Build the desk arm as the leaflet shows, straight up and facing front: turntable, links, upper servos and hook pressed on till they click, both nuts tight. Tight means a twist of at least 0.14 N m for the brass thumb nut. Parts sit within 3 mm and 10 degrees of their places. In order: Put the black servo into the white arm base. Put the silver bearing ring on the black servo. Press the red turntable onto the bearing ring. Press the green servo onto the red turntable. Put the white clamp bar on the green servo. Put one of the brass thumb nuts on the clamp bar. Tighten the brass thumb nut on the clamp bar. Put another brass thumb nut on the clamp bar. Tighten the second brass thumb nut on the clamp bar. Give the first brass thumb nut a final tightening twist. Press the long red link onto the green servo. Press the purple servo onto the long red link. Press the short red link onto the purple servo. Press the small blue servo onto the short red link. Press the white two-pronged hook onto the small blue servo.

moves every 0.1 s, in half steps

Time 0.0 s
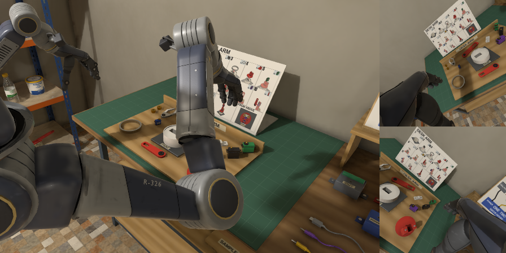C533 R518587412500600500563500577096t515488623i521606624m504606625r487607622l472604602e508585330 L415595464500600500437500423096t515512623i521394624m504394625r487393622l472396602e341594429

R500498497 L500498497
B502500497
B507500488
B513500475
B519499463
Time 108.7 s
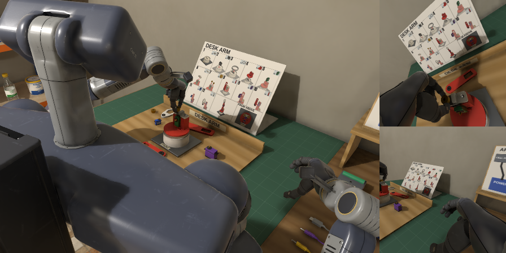C533 R570624384465580550544467584068t515505624i524589625m506588625r490540566l478539559e549646288 L492625479499600499444499417004t515466624i515437625m506456568r490459561l479460555e407605450

L496500499498604499500m500500497l500500498
L498498499498604499500t501487496i502513496m500500497r500499497l500500498
L500498500500594497500t501491497i502508497r500500499
L500498500501558498500t500497499i500502499m500500501r500500501l500500501
L498498499501510498500t500501500i500499500
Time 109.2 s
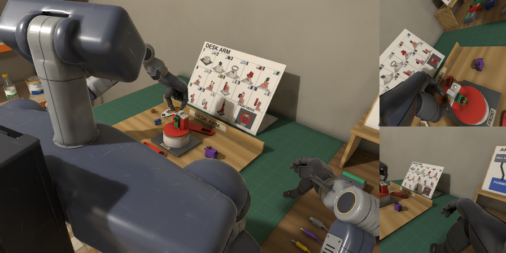C533 R570624385465580550544467584068t515505624i524589625m506588625r490540566l478539559e548646288 L492625480499600500403499477006t516467624i515437625m506456566r490460559l478460554e404610449

L498498496500456500500t500502500i500498500m500500502e487490500
L497498497502416501500t499500500i500499500
L498498499502400501500t500499500
L501500498500396500500i500499500m500500507r500500506l501501505
L501500498501396498500t501492498i501506499m500500506r500500505l501501504e552460510
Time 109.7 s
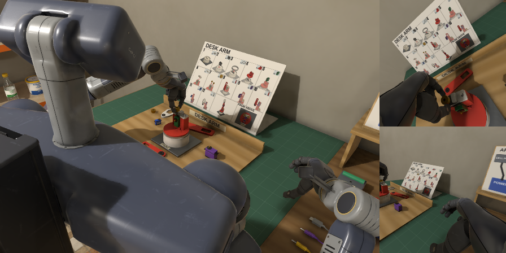C533 R569624384465580550544467584068t515505624i524589625m506588625r490540566l478539559e548646288 L492626479499600499451499413008t515469624i515434625m507457571r490460563l479461557e405605450

L498498499503406500500t502486496i502512497m500500501r500499501l501500500
L497496500502476501500t502483495i502514496m500500497r500500497
L498498499499556502500t502484495i501514496r500500497
L496500499499596502500m500500497r500500497l500500498e444528492
L496500499500604500500m500500497r500500497l500499498
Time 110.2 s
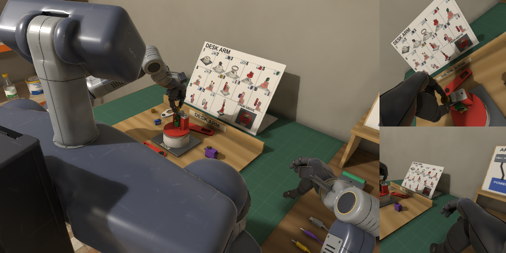C533 R569624385465580550544467584068t515505624i524589625m506588625r490540566l478539559e548646288 L492626479498600500433498426004t516466624i515437625m507456568r490459560l479460555e405604450

L497498500498602499500t501486496i502513496m500500497l500499498
L500498500498600499500t500488496i502511496r500500498
L500498500500570497500t500495499i501505499r500499500
L498498499500528497500t500500499i500499500m500500502r500500501l500501501
L497498497500476500500t500501500i500498500m500500502e490492499
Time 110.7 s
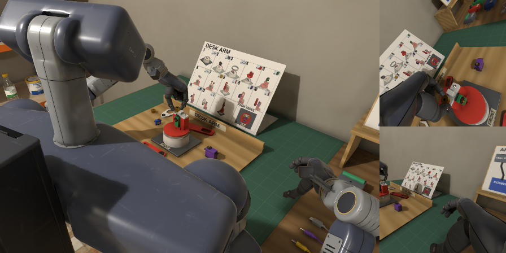C533 R570624385465580550544467584068t515505624i524589625m506588625r490540566l478539559e548646288 L492625480499600499403499475007t516468624i515436625m507457567r490459559l478460554e404610449

L497500497502428501500t500499500i500501500
L498498496502404501500t500500499i500499500e509496502
L500498497500394500500t499500500i500498500m500500503r500500503l500500502
L501500498501392498500t500494499i500505499m499500506r500500506l501500505
L500498500503394500500t501487497i502512497m499500502r500500502l501500502
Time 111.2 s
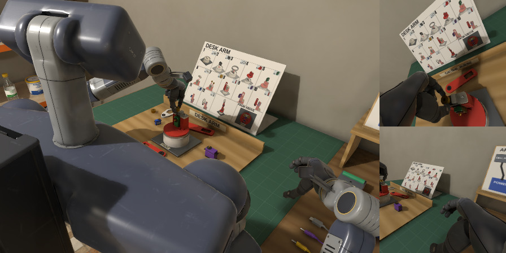C533 R570624384465580550544467584068t515505624i524589625m506588625r490540566l478539559e548646288 L492626479500600499463499407006t514467624i515436625m506457572r490460564l479461558e408606450

L500498500502450501500t502482494i502516495m500500497r500499498l501499498
L500498500500536503500m500500497r500500497l501500497
L496500499499588502500t503484495m500500497r500500497l500500498e446522493
L496500499500602500500t502485495m500500497r499500497l500500498
L496498499501604498500l500500498
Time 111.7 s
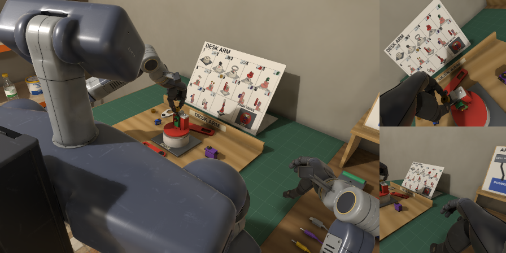C533 R569624385465580550544467584068t515505624i524589625m506588625r490540566l478539559e548646288 L492626479498600500423498436004t516466624i515437625m506457567r490459559l479460554e405608449

L498498499498606499500i502514496m500500497r500499497l500499498
L500498500500582497500t500486495i502513496m500500497l500499498
L501498498500538497500m500499498r500499498
Lt500487496i502512497m500499498r500499499l500499499
Lm500499499l500499499
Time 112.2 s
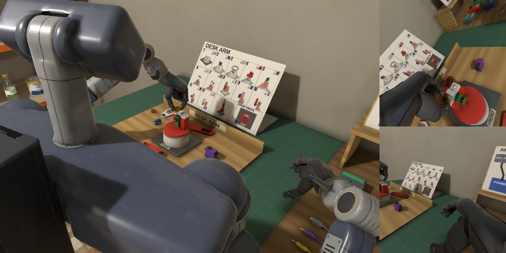C533 R569624385465580550544467584068t515505624i524589625m506588625r490540566l478539559e548646288 L492625479499600500403499478005t516465624i515436625m506456563r490458557l478459552e405612449

Lt500488496m500499499r499499499
L500498497502502501500t500494498i501506498
L501498496502504504500t500499500i500500499m500500501r500501500l500501501
L503498497502480504500t500501500i500498500m500501501e496486502
L501498498502436501500t500502500i500498500
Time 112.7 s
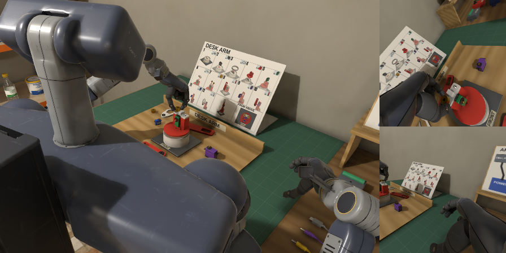C533 R570624385465580550544467584068t515505624i524589625m506588625r490540566l478539559e548646288 L492625479497600500406497466008t515468624i515435625m506456563r490459557l478459552e405610449

L497498497503406500500t501500499i500499500
L500498497504396498500
L501498498504396498500t500501500i500503500m500501511r500501510l501502508e538468508
L500498500503396500500i500502501
L498498499503434500500t500502501i500503501
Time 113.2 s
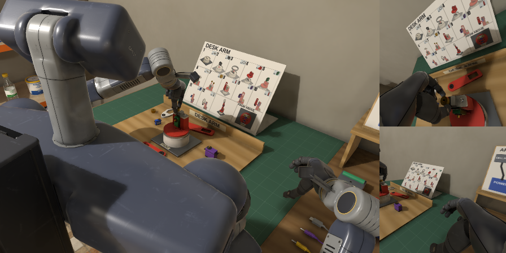C533 R570624384465580550544467584068t515505624i524589625m506588625r490540566l478539559e548646288 L493625479498600500472500404009t515470624i515435625m507457573r490460565l479461559e411604451

L498498499502518501500t500498500i500501500r500500502
L496500499497582503500t501489497i501509497m500499498r500500498l500499498e451518495
L494498500497602500500t500499500i500501500m500499500r499500500l501500500
L494498500498606499500t499500500
L497498500498606499500r500500501l500500501
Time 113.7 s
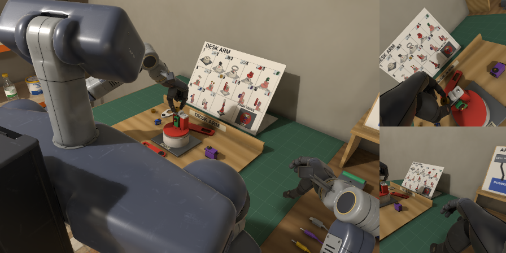C533 R569624384465580550544467584068t515505624i524589625m506588625r490540566l478539559e549646288 L492625479497600501413498450008t516469624i515436626m507456574r489460566l479461560e404608449

L500498500498590499500t499504500i500497500e508508499
L500498500498550499500t499505500
L498498499498498499500t499504500
L497500497500446500500t500501500
L497498497503412500500t500498500i500501500
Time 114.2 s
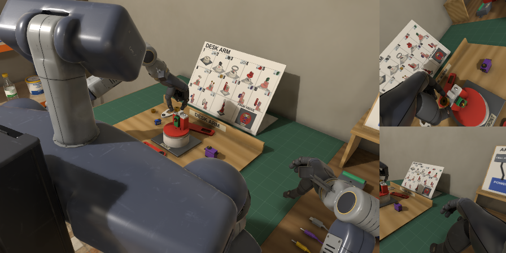C533 R570624385465580550544467584068t515505624i524589625m506588625r490540566l478539559e548646288 L492625479497600500411497454014t515474624i515434626m507456574r490460566l478461560e404609449

L498498499504400498500e506472505
L500498500503396500500t500495500i500504500
L501498498503396500500t500495499i500506499
L500498497504416498500t500497500i500503500
L498498499500492500500e507494501
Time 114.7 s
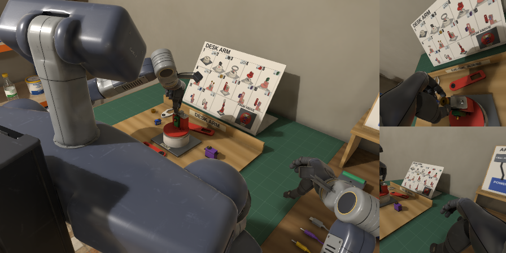C533 R570624384465580550544467584068t515505624i524589625m506588625r490540566l478539559e548646288 L493625479498600501474500403008t515469624i515437626m507456574r490460566l478461560e413602451

L497500500497568500500e451514495
L494500498497600500500
L494498498497604500500
L497498500497606500500i500501499
L500498500497600497500t500502500i500498499
